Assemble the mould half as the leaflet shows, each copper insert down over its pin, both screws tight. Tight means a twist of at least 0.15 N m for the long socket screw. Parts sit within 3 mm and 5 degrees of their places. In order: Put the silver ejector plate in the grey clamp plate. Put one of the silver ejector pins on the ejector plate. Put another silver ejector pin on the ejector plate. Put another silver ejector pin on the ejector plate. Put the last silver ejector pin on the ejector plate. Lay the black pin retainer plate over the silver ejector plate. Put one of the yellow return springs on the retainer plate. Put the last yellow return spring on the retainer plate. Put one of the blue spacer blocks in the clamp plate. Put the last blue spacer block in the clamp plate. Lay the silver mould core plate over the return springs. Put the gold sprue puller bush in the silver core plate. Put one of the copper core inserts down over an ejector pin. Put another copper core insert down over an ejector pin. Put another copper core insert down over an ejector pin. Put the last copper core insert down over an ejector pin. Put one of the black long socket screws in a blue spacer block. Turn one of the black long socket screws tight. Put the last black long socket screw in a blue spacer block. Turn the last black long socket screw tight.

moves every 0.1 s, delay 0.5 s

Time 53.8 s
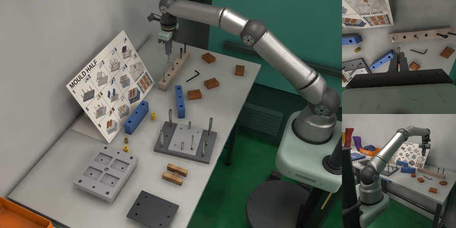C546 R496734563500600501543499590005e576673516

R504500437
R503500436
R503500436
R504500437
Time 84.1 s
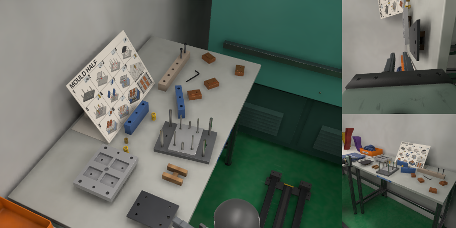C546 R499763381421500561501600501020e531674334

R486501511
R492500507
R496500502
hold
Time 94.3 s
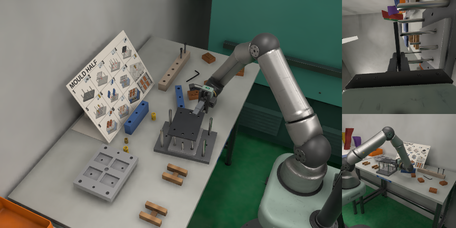C546 R521753488451502413499600502008e579677497

R501498500
R500499500497500501500
R500501500
R500502500497501501500
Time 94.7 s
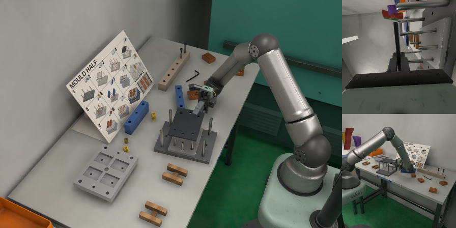C546 R521753488452501412500600502008e579678497

R501503500
R501503500
R500503499
R500503499e495504500
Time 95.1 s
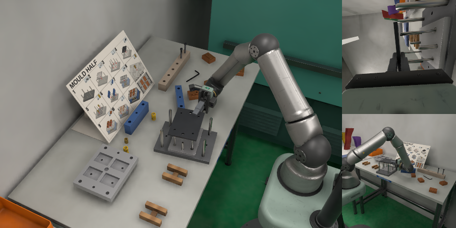C546 R521754488452501412501600501008e579678497

R500503500e495504500
R500503500e498504502
R501503500e500504503
R500504499e500505504
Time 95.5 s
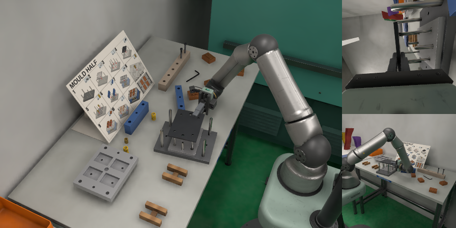C546 R521756488451501413501600500008e578679498

R500504500e500505504
R500503500e500504503
R500503500e500504503
R500503499e500505503
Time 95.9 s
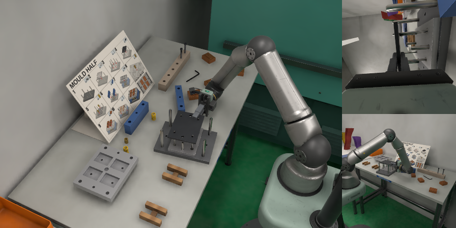C546 R521758488451501413501600500008e576681499

R501503499e500505503
R501503500e500505503
R500503500e500505504
R500503500e500505504
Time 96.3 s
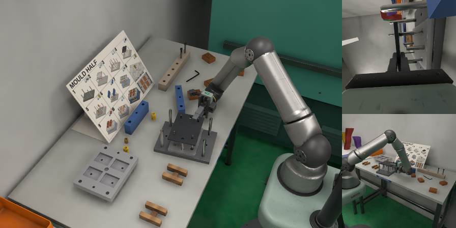C546 R521761488451501413501600500008e576683499

R500503500e500505503
R500504500e499505503
R500504500e500505503
R500503500e500504503
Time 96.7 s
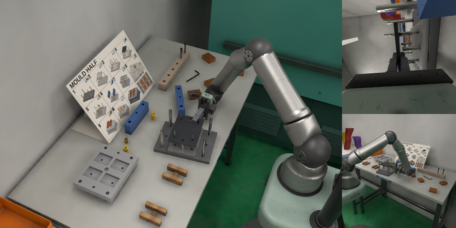C546 R521763488451501413501600500008e575685501

R500503500e500505503
R500503500e500505503
Re501503502
hold
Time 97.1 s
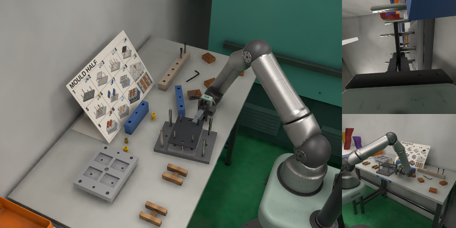C546 R521766488451501413501600500008e575687502

hold
R500499500500500500520
R501499501
R505499509
